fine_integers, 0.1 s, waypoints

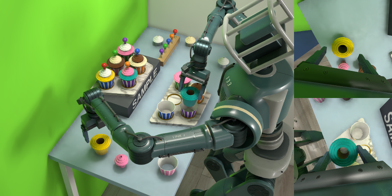R 298 -64 145, 6 34 -94, 99 -14 1, 84. L 564 270 111, -1 1 -100, -51 -86 0, 99. Base. Camera -69 1121 1381, 30 -63 -72, -91 -42 -2
29771,-6404,14488,-21873,-18978,-3945,8440,56367,26995,11057,-30246,8359,147,9933,0,0,0

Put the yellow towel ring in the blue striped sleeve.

29771,-6404,11488,-21884,-18978,-3948,8138,56367,26995,9057,-30251,8351,141,9933,-21,-21,-1
